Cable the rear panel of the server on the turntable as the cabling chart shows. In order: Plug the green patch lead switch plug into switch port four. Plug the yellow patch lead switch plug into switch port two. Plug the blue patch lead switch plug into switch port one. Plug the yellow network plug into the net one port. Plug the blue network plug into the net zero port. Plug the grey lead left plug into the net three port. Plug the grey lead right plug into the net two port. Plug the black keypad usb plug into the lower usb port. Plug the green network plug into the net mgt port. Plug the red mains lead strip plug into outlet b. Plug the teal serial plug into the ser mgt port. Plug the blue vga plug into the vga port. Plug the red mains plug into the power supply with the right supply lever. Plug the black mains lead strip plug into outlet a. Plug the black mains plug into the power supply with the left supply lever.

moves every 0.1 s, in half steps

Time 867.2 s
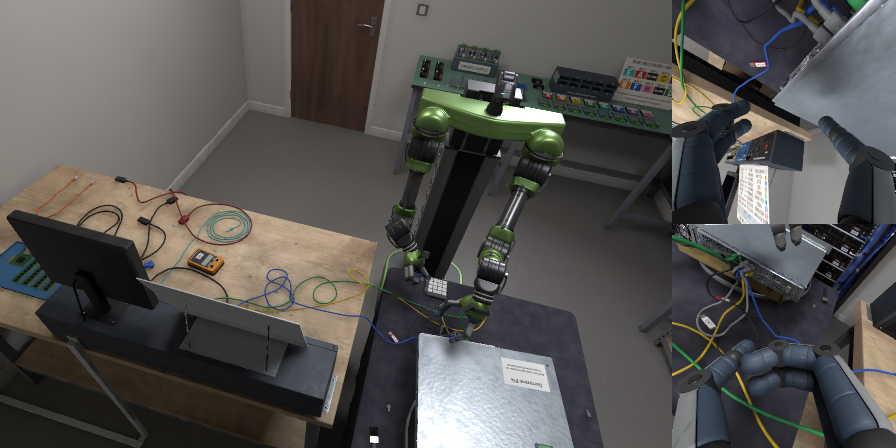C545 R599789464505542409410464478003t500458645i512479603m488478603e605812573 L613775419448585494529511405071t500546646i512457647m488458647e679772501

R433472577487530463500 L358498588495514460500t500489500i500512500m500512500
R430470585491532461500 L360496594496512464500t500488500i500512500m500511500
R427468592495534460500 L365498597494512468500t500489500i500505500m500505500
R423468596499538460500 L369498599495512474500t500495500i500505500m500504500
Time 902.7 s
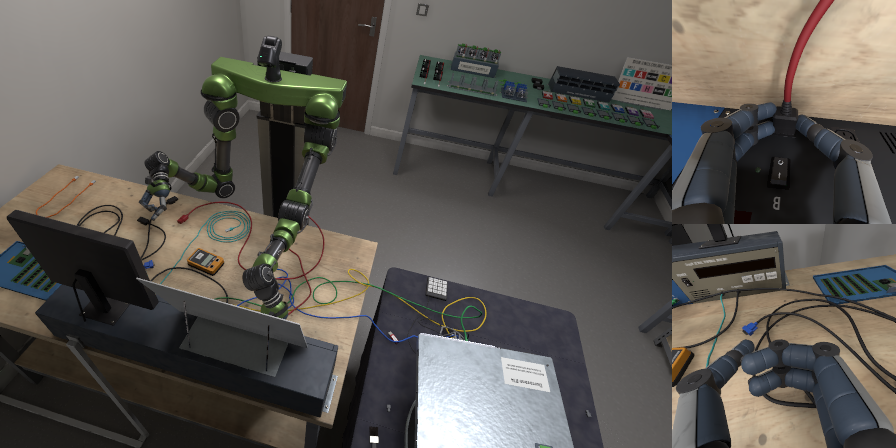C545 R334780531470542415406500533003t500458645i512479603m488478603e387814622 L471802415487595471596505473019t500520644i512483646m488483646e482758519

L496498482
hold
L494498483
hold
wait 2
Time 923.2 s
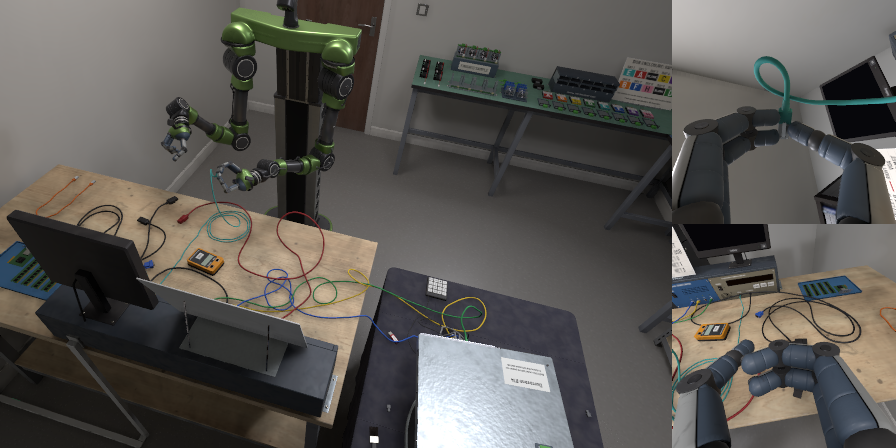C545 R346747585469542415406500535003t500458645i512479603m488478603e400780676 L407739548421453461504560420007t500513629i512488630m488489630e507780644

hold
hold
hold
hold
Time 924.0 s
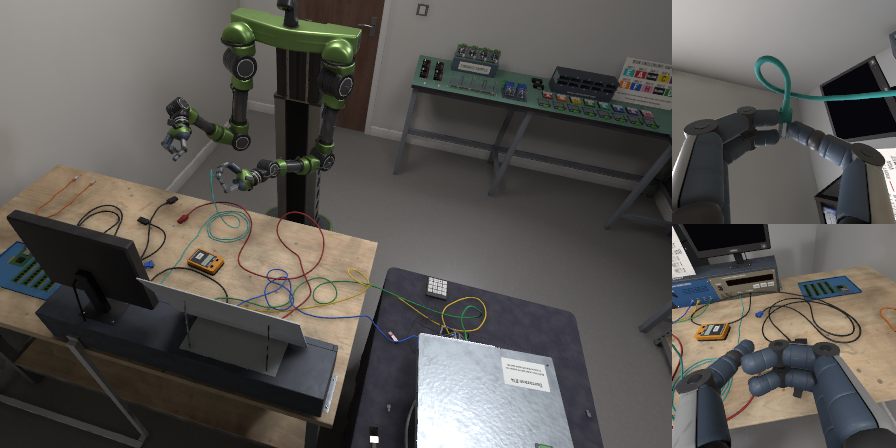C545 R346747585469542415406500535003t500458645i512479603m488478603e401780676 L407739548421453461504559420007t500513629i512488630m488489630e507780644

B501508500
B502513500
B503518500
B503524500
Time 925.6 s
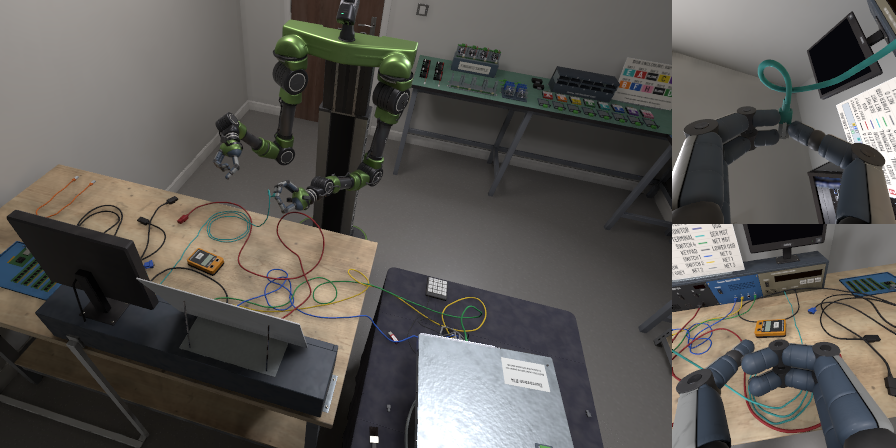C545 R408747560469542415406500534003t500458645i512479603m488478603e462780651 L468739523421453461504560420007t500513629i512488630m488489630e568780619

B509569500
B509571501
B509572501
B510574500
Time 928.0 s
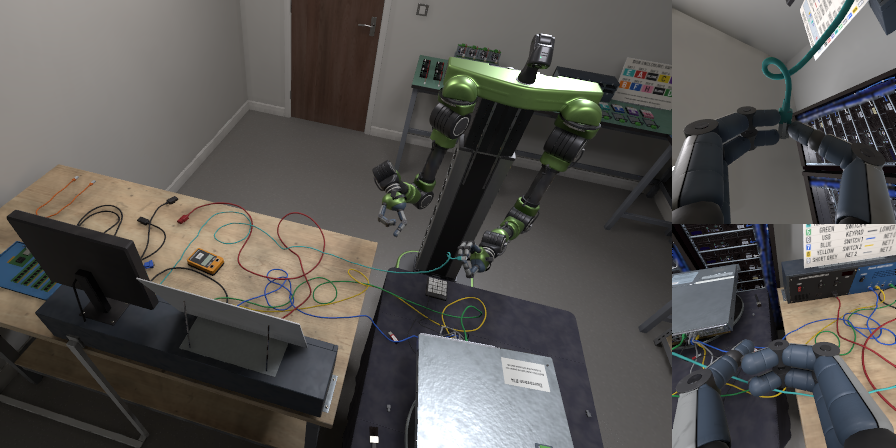C545 R568747495470542415406500534003t500458645i512479603m488478603e622780586 L629739459421453461504560420007t500513629i512488630m488489630e729780556

B505533500
B504528500
B503524500
Lt500492495i500507496 B503519500
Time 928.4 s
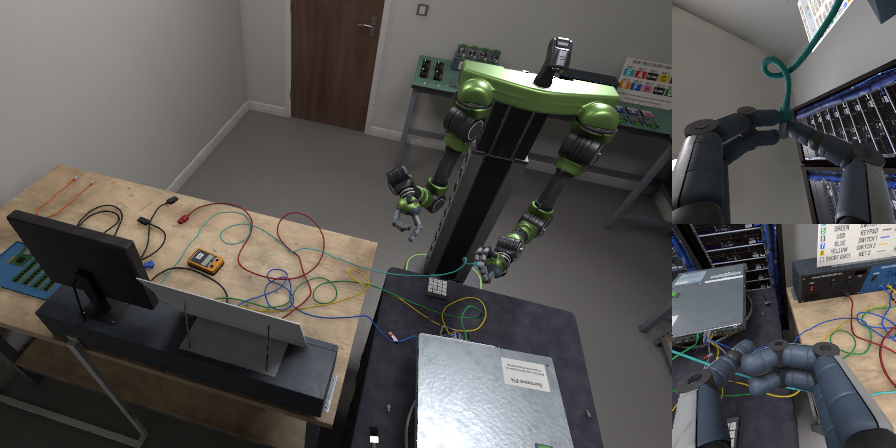C545 R580747490469542415406500534003t500458645i512479603m488478603e633780582 L641739454421453461504560420007t500513629i512488630m488489630e740780551

B502514500
B501510500
hold
hold
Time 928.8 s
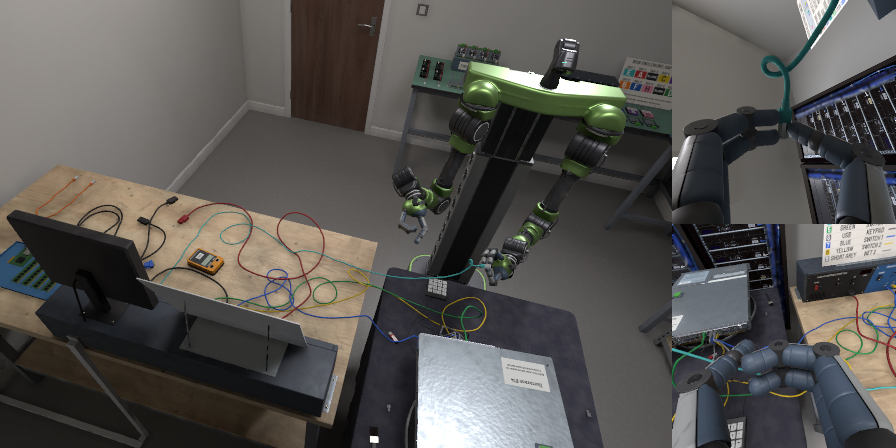C545 R585747489469542415406500534003t500458645i512479603m488478603e638780580 L646739453421453461504560420007t500512628i512488630m488489630e745780549

hold
hold
hold
hold
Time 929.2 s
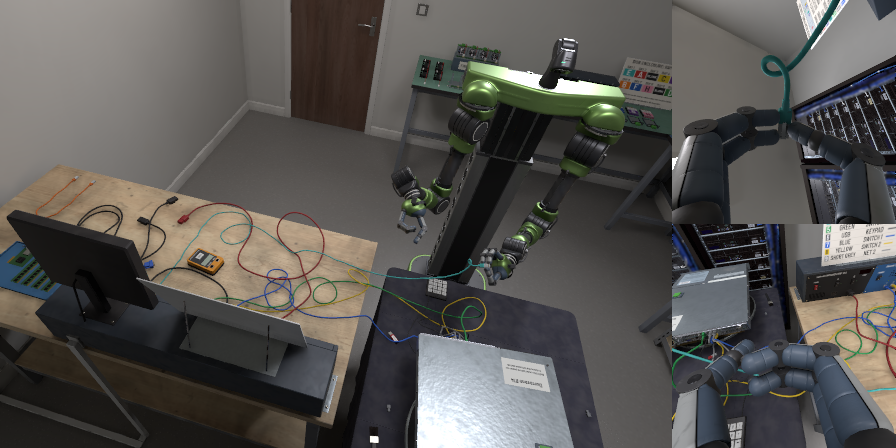C545 R584747489470542415406500534003t500458645i512479603m488478603e638780580 L645739453421453461504559420007t500512628i512488630m488489630e744780550

hold
hold
hold
Rt500502500i500501504m500501504
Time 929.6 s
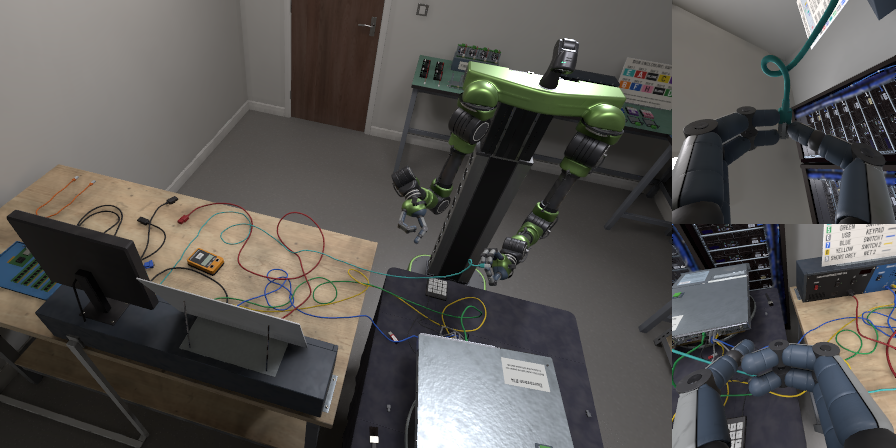C545 R584747489470542415406500534003t500458645i512479603m488478603e638780580 L645739453421453461504559420007t500512628i512488630m488489630e745780550

Rt500517500i500506512m500506512
Rt500516500i500511515m500511515
Ri500512515m500512515
Ri500514514m500514514
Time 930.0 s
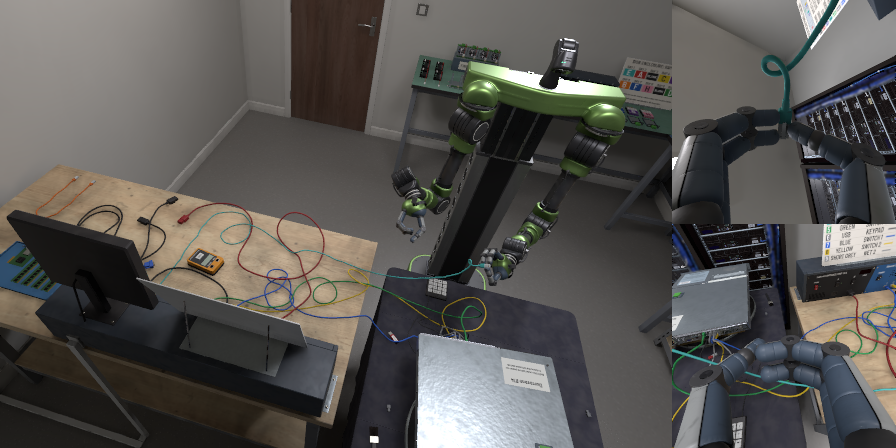C545 R584747489470542415406500534000t500473646i512487617m488487617e638780580 L645739453421453461504559420007t500512628i512488630m488489630e745780550

Ri500515513m500515513
Ri500517512m500517512
Ri500516510m500517510
Ri500513508m500513508
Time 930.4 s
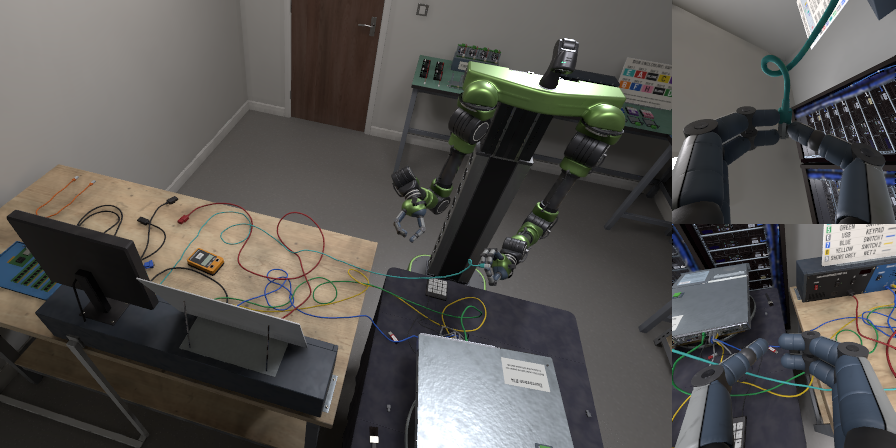C545 R584747489470542415406500534015t500474645i512506633m488506633e638780580 L645739453421453461504559420007t500512628i512488630m488489630e745780550

Ri500509507m500509507
Ri500507506m500507506
Ri500506505m500506505
Ri500507505m500506505
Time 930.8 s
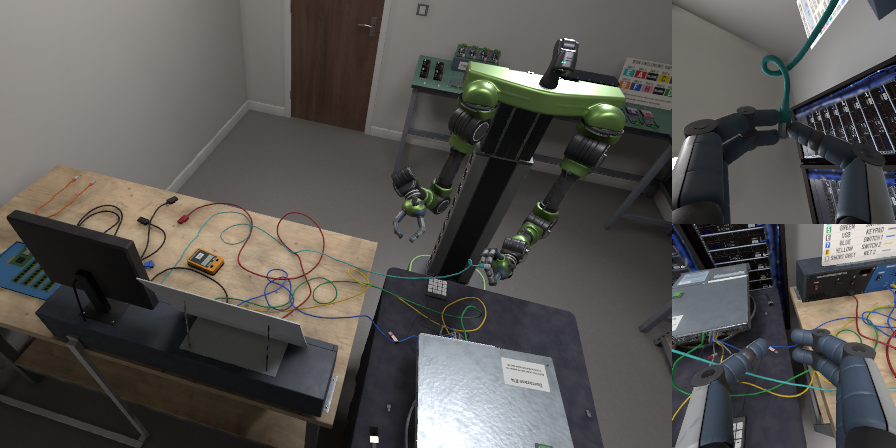C545 R584747489470542415406500534026t500474645i512517641m488517641e638780580 L645739453421453461504559420007t500512628i512488630m488489630e745780550

Ri500507505m500506505
Ri500506504m500506504
hold
hold
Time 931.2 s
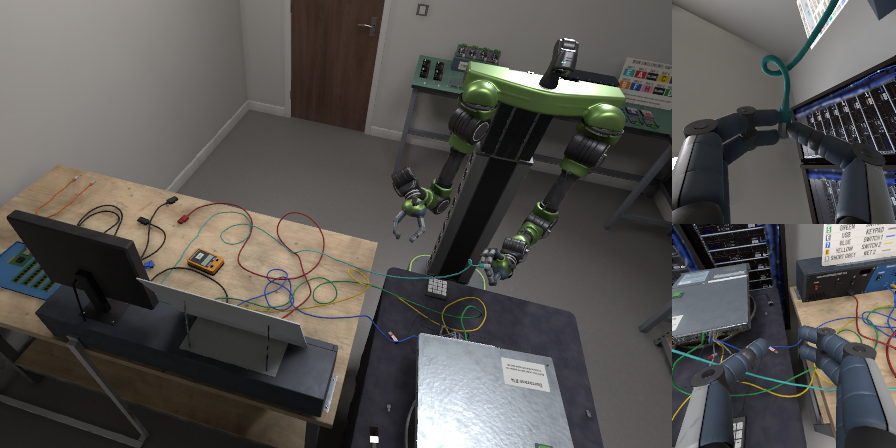C545 R584747489470542415406500534033t500474645i512524647m488524647e638780580 L645739453421453461504559420007t500512628i512488630m488489630e745780550

hold
R502498504
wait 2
R530498480488484499500t500501500i500499500m500499500
R561500458476466499500
R599502437459446495500
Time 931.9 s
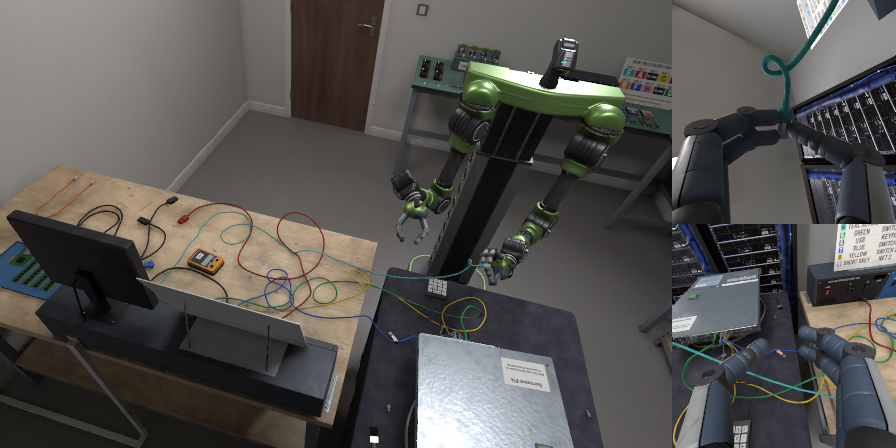C545 R589747485479536409403503524032t500475645i512524647m488524647e638780580 L645739453421453461504559420007t500512628i512488630m488489630e745780550

R628500430448434490500
R645498434439428481500
R654496443437424476500
R653494453436422474500m500501500
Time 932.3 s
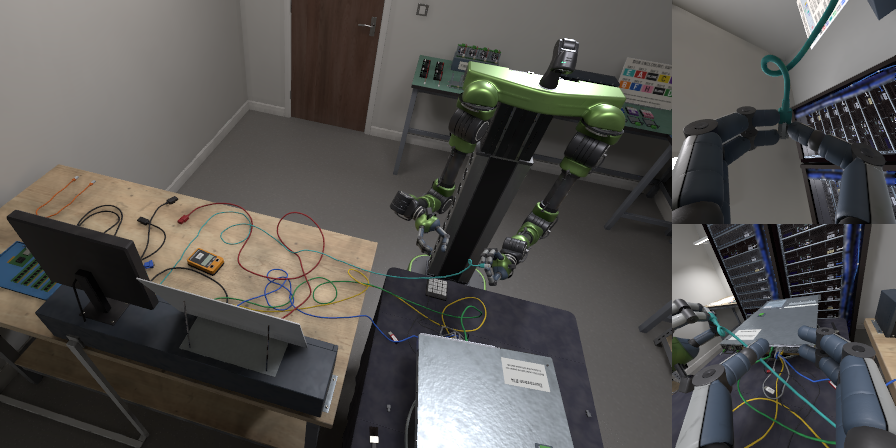C545 R613746474518507402402513483031t500475645i512524647m488523647e642780581 L645739453421453461504560420007t500512628i512488630m488489630e745780550

R648496456438424473500
R625508450449438478500
R600522441464456484500
R569530439479474493500
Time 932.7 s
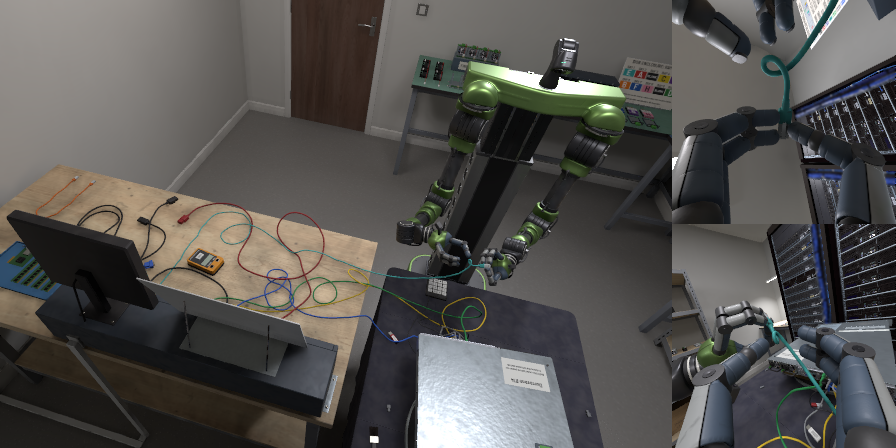C545 R632747466547478414415514450032t500475645i512524647m488524647e639780576 L645739453421453461504560420007t500512628i512488630m488489630e745780550

R546530446
R526522465
R514512482500498500500
hold
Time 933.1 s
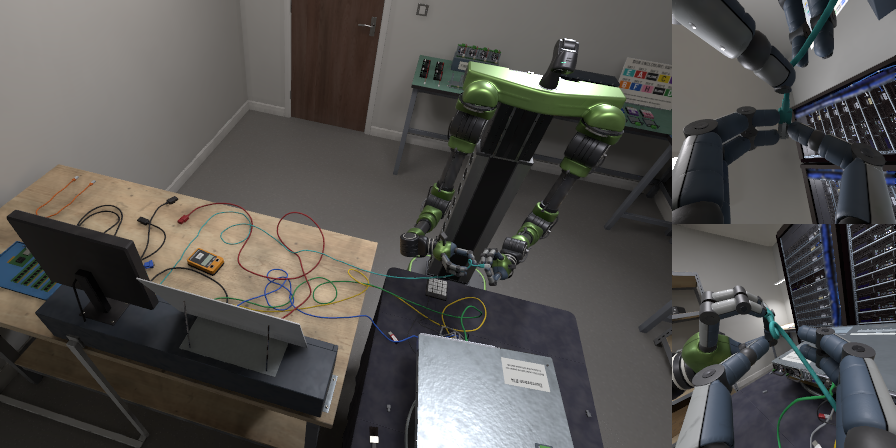C545 R636751460550476417417514446032t500475645i512524647m488524647e638779571 L645739453421453461504560420007t500512628i512488630m488489630e745780550

hold
hold
hold
R507492495498498502500t500504500i500496500m500496500
R513486490t500505500i500495500m500495500
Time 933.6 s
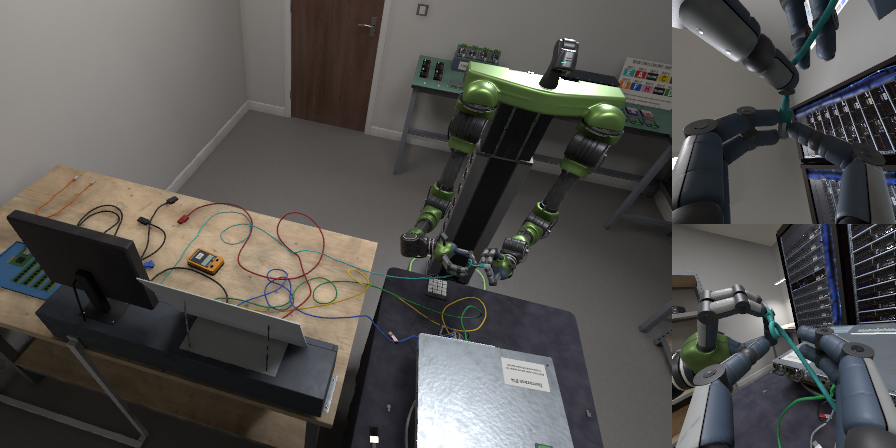C545 R637751460550476417417514446030t500476645i512523647m488524647e638779571 L645739453421453461504559420007t500512628i512488630m488489630e745780550

R517480488499496504500t500505500i500495500m500495500
R518478486499496504500t500501500i500499500m500499500
R519480488499498504500t500508497i500493498m500493498
R519482492t500502500i500498500m500497500 Lt500493497i500508496
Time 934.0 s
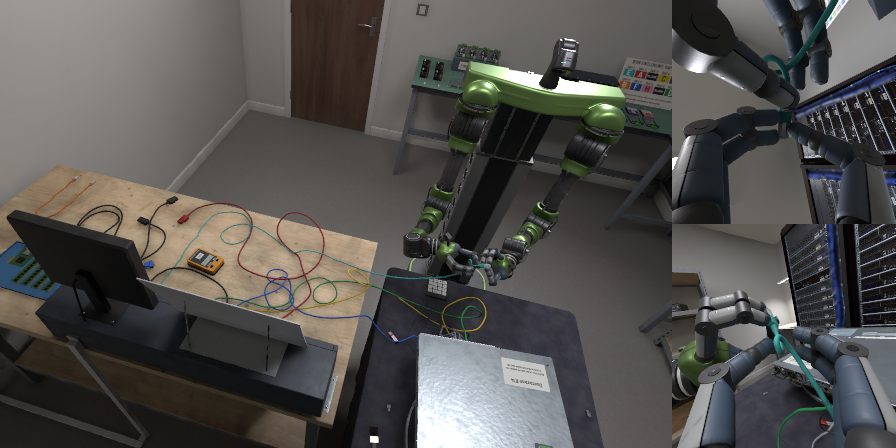C545 R640748457552476418418511444017t500483644i512516646m488517646e637778568 L645739453421453461504560420007t500512628i512488630m488489630e745780550

R517484494t500510497i500492498m500492498
R518484496t500498502i500501501m500501501
R514486496
R512488497m500503501
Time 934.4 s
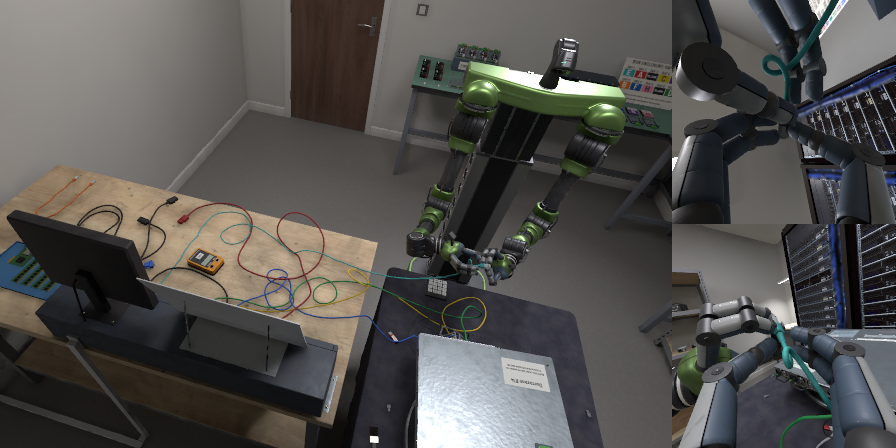C545 R642746456552476418418511444016t500483646i512516646m488516646e637778567 L645739453421453461504559420007t500513629i512488630m488489630e745780550

Rt500498500
hold
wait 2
R504496501
R504494501
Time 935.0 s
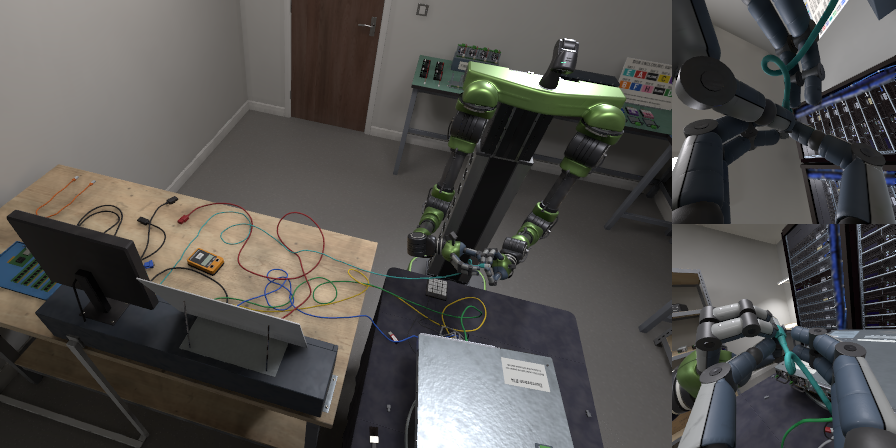C545 R642745456552476418418511444018t500482645i512516647m488517646e637778567 L645739453421453461504559420007t500513629i512488630m488489630e745780550

hold
hold
R502496504
hold
hold
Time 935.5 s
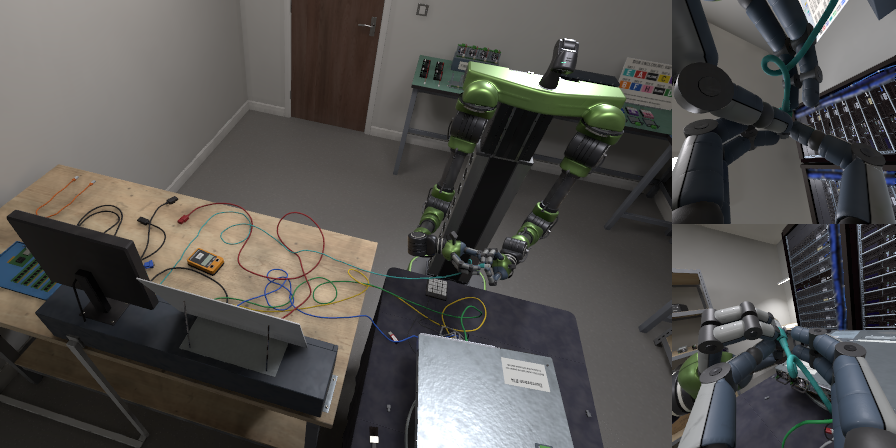C545 R643744456552476418418511444018t500482645i512516647m488517646e637778567 L645739453421453461504559420007t500513629i512488630m488489630e745780550

hold
Rt500508500i500492500m500499500
Rt500511500i500484495
Ri500486495
Ri500489495
